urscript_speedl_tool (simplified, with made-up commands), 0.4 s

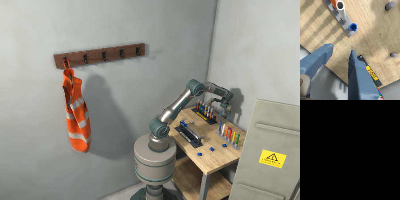R 639 1094 1611, -6 100 3, -90 -6 43, 46. Base. Camera 1218, 0 49 87, 100 0 0

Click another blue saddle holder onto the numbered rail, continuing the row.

speedl(in_tool([-0.094, -0.136, 0.129, -0.02, -0.01, 0.42]), a=5)
rq_move(122)
set_base([0.000, 0.000, 0.000])
